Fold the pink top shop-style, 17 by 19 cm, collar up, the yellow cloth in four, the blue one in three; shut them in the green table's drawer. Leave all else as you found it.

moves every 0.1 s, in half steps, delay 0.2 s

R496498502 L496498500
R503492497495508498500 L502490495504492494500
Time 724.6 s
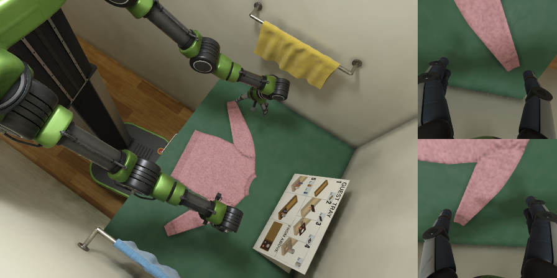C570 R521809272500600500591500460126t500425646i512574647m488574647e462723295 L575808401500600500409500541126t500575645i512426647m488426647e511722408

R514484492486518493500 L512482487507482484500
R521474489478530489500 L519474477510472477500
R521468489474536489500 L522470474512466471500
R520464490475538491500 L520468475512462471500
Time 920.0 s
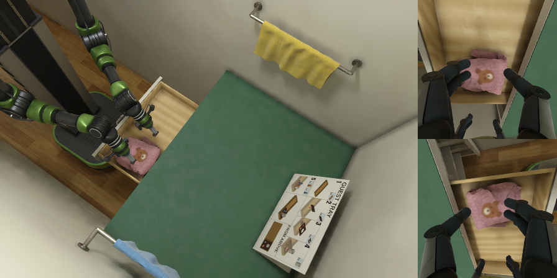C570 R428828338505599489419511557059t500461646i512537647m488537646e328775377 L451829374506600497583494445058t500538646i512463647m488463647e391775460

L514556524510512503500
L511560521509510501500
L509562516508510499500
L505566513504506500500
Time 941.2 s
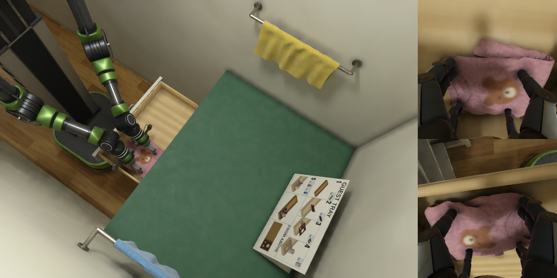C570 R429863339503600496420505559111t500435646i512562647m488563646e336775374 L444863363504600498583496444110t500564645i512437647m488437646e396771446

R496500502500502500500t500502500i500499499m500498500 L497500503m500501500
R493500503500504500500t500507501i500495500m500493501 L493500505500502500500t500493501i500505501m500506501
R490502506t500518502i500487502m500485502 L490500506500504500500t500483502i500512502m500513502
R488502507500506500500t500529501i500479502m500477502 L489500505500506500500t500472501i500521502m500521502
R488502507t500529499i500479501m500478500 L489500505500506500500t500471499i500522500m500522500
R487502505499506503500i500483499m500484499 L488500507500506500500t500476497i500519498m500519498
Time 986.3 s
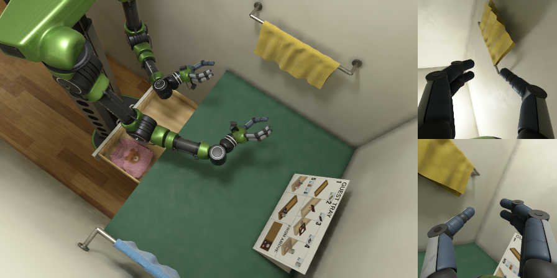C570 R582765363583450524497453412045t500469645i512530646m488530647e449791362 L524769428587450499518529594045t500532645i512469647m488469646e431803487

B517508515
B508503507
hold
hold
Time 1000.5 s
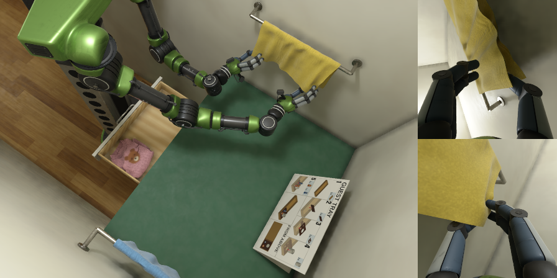C570 R624749393578446532499449414000t500497646i512505647m488505647e495771372 L571752434582445516508539592028t500523645i512478647m488478646e465797467

L497502508t500496500i500504500m500504500
L497502510m500502501
L497502510t500501503i500501502m500500502
L497502508t500498501i500503501m500503501
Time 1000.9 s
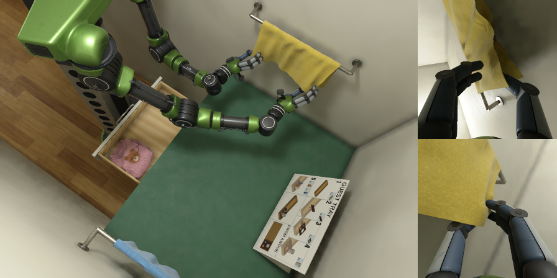C570 R624749393578446532499449414000t500497646i512505647m488505647e495771372 L571752435582445516508539592013t500515643i512486645m488485645e464797468

L495504509t500497500i500504500
L495504509t500495500i500505500m500505500
L497502508t500496500i500505500m500505500
Lt500496500i500505500m500505500
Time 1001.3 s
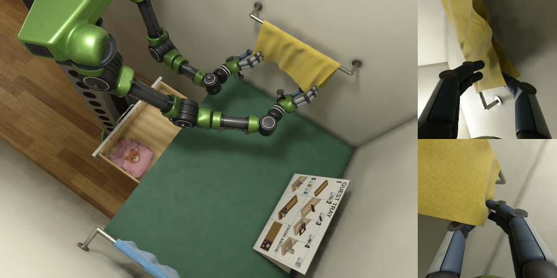C570 R624749393578446532499449414000t500497646i512505647m488505647e495771372 L571753436582445516508539592011t500515645i512487647m488486647e464798469

L497500503t500496500i500505500m500505500
Lt500496500i500505500m500505500
Lt500496500i500505500m500505500
Lt500495500i500506500m500505500
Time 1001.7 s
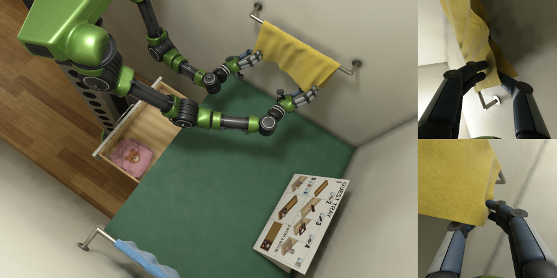C570 R624748393578446532499449414000t500497646i512505647m488505647e495771372 L571753437582445516508539592002t500510645i512492647m488490647e463798470

Lt500495500m500506500
Lt500494499
Lt500492496i500508496m500507497
Lt500482490i500516492m500515492
Lt500474484i500522488m500521488
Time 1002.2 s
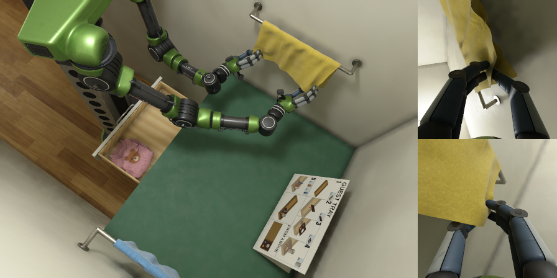C570 R624748393578446532499449414000t500497646i512505647m488505647e495771372 L571754437582445516508539592000t500507647i512496648m488495648e463798470

Lt500473484i500523488m500522488
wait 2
R496496500500502500500 L498498501
R495496498 L496498500498502501500
R493496494498504501500 L494496496498504501500
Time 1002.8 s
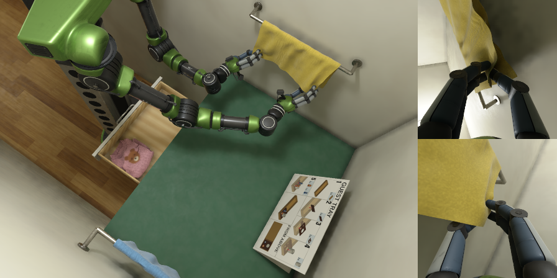C570 R624748393578446532499449414000t500497646i512505647m488505647e495771372 L571754437582445516508539592000t500506646i512498647m488497647e463798470

R489496489496506502500 L490494491497506503500
R485496484494506502500 L488492486497506503500
R483496479495506504500 L484492481495506504500
R481494473495506504500 L482490477495508504500
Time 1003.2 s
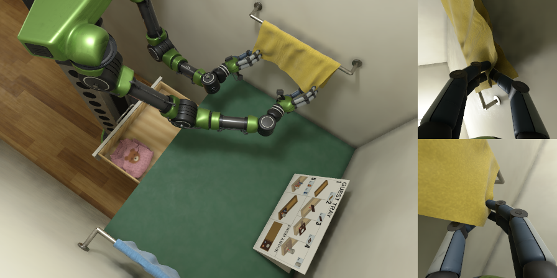C570 R623748391579447530497448415000t500497646i512505647m488505647e494773372 L570753436583446515509540591000t500506646i512498647m488497647e463798470

R476494469493508505500 L479490474493508505500
R472494464491508506500 L477488470491508506500
R468492459491508506500 L474488467490508506500
R466494453490510506500 L472486464490510506500
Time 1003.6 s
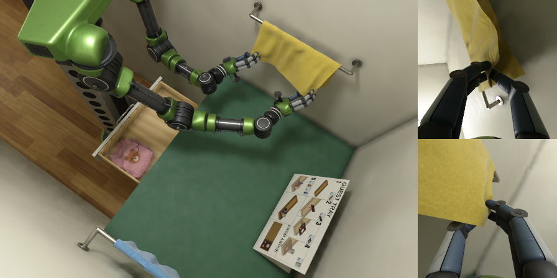C570 R621748387581450529495445417000t500497646i512505647m488505647e490776370 L567752432585449513512543589000t500506646i512498647m488497647e462798469

R464492448490510506500 L471486460490510508500
R461494447489512509500 L468486459489512509500
R458492444489512509500 L468486459489512509500
R456494445489514509500 L468488459489512509500
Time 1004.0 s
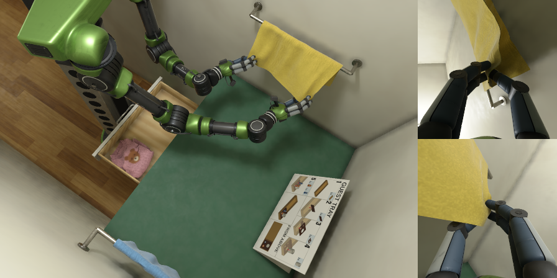C570 R616747380584454528494440420000t500497646i512505647m488505647e485780368 L564750426587453512514548586000t500506646i512498647m488497647e461798467

R456494445489514509500 L469490461489512509500
R454494445489512511500 L470492463489514511500
R451494444489512511500 L470492465489514511500
R447494444489514511500 L469492467489514511500
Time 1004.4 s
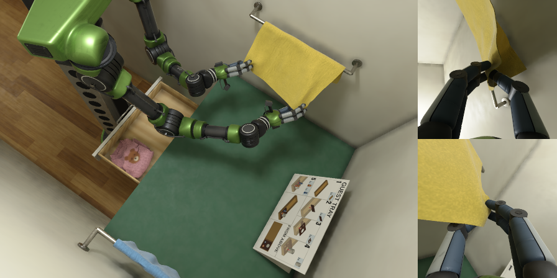C570 R609747371589460524491435425000t500497646i512505647m488505647e479784366 L559749419591458509517555582000t500505646i512498647m488497647e460797464

R445494445489514511500 L470492469489514511500
R441496446489516511500t500525484 L469494472489516511500
R439494447489516511500 L470494473489518511500
R438496448489518511500 L470496475490518513500
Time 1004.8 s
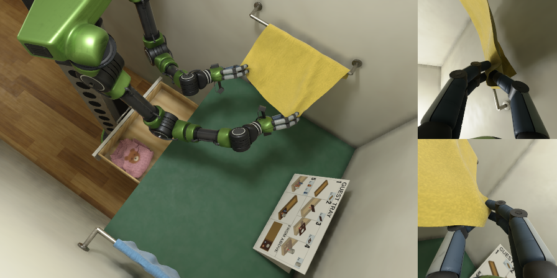C570 R600746360593469519490429430000t500497646i512505647m488505647e473787364 L554748412594465503520561576000t500505646i512498647m488497647e459797463

R436494448492520512500 L471494477490518513500
R435496451492520512500 L469494478492518512500
R433496452492520512500 L470494480492520512500
R431496453492518512500 L470494480492520512500
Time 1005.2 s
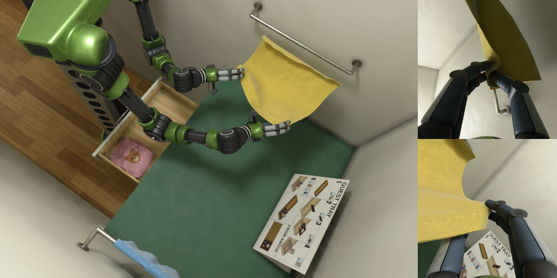C570 R590746350597476510488425435000t500497645i512505647m488504647e467791363 L549747408596472495523567570000t500505646i512498647m488497647e457797462

R431496453494518511500 L470496480494520511500
R432496456493518509500 L469496478493518509500
R433496458493518509500 L469496478493518509500
R434496460495518509500 L469498478495516509500
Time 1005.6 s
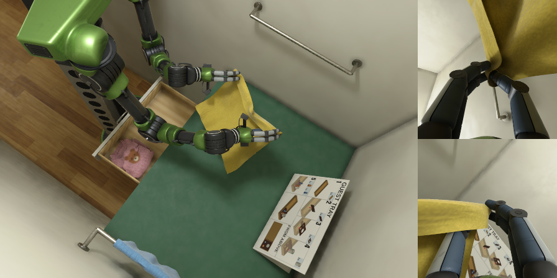C570 R579746342599483501487421440000t500497645i512505647m488504647e461793362 L544747403597478485526572565000t500505645i512498647m488497647e456798462

R432496461495516509500 L468498479496516510500
R433498463495516509500 L466498479496516510500
R431500463496516510500 L464498480495516509500
R430502466497516510500 L464500480497514508500
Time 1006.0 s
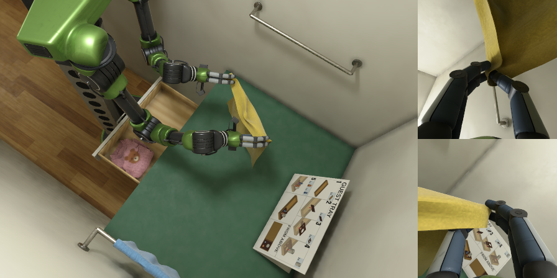C570 R568746335599488492485419444000t500498645i512505647m488504647e456796363 L539747399596483477528575560000t500505645i512498647m488497647e454798463

R429500469497514508500 L462500481497514508500
R429502469497514508500 L460500482497514508500
R428502471497514508500 L460502482497514508500
R426502472497514508500 L459502484497514508500
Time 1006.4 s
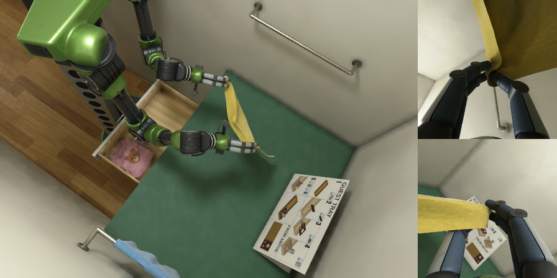C570 R558746329598492484485417446000t500498645i512505648m488504647e451797363 L534747396595487470529577556000t500505645i512498647m488497647e453798462

R425504474499514507500 L457504485499514507500
R426504476499514507500 L457504485499514507500
R426504478499514507500 L457504485499514507500
R430504481498512505500 L459504489499512507500
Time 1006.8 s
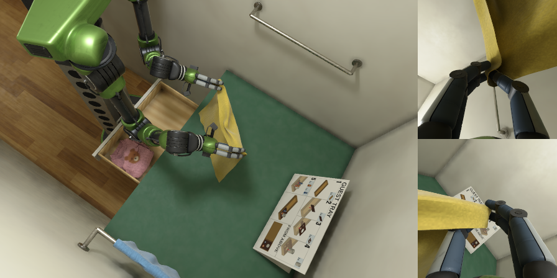C570 R546747324597497477485416449000t500498645i512505648m488504647e445799364 L528748392592490463529579553000t500505645i512498647m488497647e451798463

R435506483498512505500 L461504490498512505500
R440504486500510504500 L465504493498510505500
R447504487500510504500 L467504494499510503500
R453502491499508503500 L472504494499508503500
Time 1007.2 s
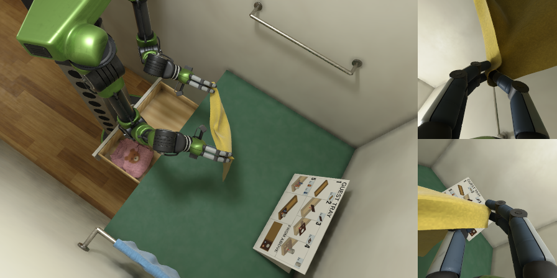C570 R534748320595500470484415450000t500498645i512505648m488504647e440800366 L521748390590494456530581550000t500505645i512498647m488497647e449799464

R460502492499506503500 L474502495499506503500
R467502494499506503500 L480502498499506503500
R472500496 L482502499
R480500498
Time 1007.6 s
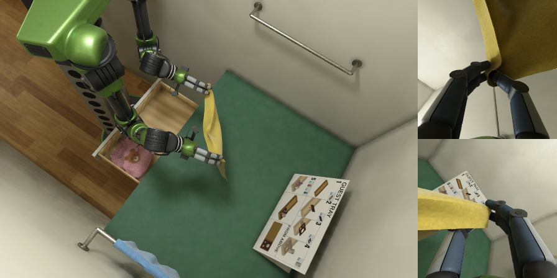C570 R526749318594502465484414451000t500498645i512505648m488503647e436801368 L516749388588495452531582548000t500505645i512498647m488497647e448799465

R487500499500502500500 L492500501
hold
hold
R497498503
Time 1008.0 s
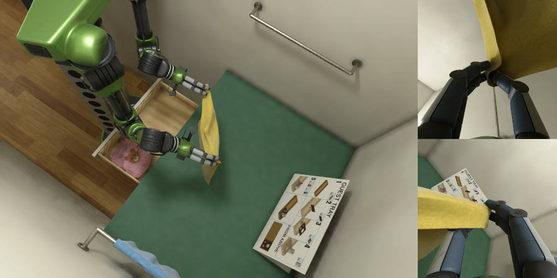C570 R523750317593502464483414452000t500498645i512505648m488503647e435801369 L514750388587496451531582548000t500505645i512498647m488497647e447799466

hold
hold
hold
hold
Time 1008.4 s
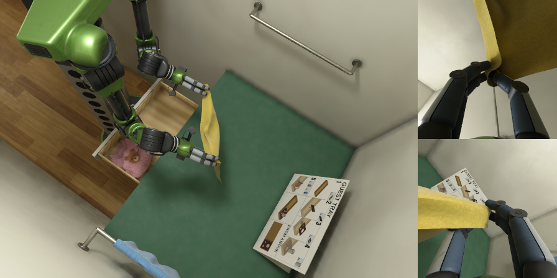C570 R523750317593502463483414452000t500498645i512505648m488503647e434801370 L514750388587496451531582548000t500505645i512498647m488497647e447799466

hold
hold
hold
hold
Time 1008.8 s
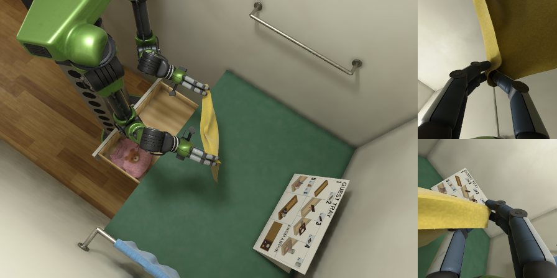C570 R523750317593502463483414452000t500498645i512505648m488503647e434801370 L514750388587496451531582548000t500505645i512498647m488497647e447799466

hold
hold
hold
hold
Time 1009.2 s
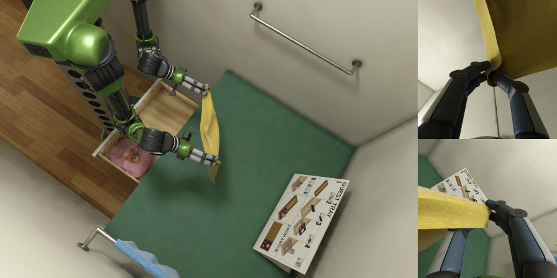C570 R523750317593502463483414452000t500498645i512505648m488503647e434801370 L514750388587496451531582548000t500505645i512498647m488497647e447799466

hold
hold
hold
hold
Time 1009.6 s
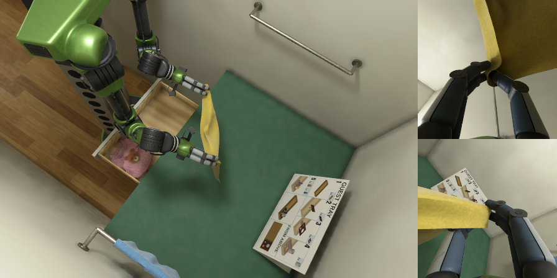C570 R523750317593502463483414452000t500498645i512505648m488503647e434801370 L514750388587496451531582548000t500505645i512498647m488497647e447799466

hold
hold
hold
hold
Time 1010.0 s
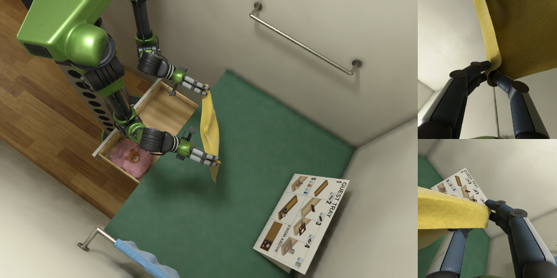C570 R523750317593502463483414452000t500498645i512505648m488503647e434801370 L514750388587496451531582548000t500505645i512498647m488497647e447799466

hold
hold
hold
hold
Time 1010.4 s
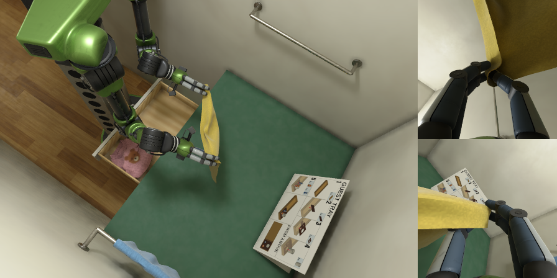C570 R523750317593502463483414452000t500498645i512505648m488503647e434801370 L514750388587496451531582548000t500505645i512498647m488497647e447799466

hold
hold
hold
hold
